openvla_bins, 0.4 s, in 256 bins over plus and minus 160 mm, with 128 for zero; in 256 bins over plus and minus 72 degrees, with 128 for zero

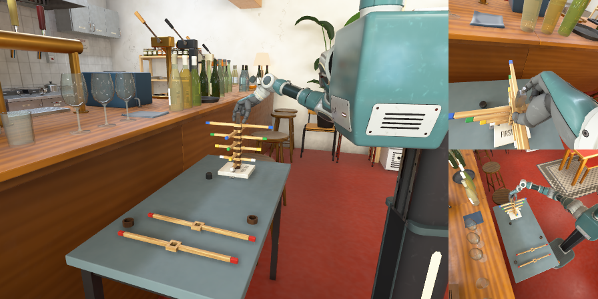R 70 -142 1301, -32 95 -1, -66 -22 72, 31, tips 15 15 125, 15 78 126, 6 43 74, -10 40 66, -22 39 59. Base. Camera 1215, 1 -96 -28

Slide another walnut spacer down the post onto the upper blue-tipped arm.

161 111 130 128 124 127 72 128 130 128 128 126 128 128 128 128 128 129 128 129 128 128 128 128 128
